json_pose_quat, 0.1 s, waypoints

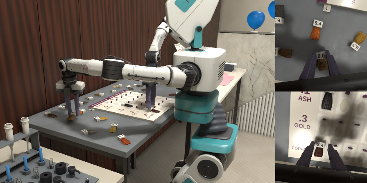R 271 73 42, 0 0 -100, -4 -100 0, 43. L 574 342 31, 4 -13 -99, -96 -29 0, 29. Base. Camera -259 1323 524, 42 -86 -29, -90 -44 1
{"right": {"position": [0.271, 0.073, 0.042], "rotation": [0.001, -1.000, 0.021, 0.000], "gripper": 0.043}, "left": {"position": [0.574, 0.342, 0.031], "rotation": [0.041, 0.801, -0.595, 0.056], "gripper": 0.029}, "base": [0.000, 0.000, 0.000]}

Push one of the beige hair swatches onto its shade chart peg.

{"right": {"position": [0.281, 0.050, 0.056], "rotation": [-0.001, -1.000, 0.026, 0.002]}, "left": {"position": [0.571, 0.318, 0.053], "rotation": [0.041, 0.797, -0.600, 0.055], "gripper": 0.016}}
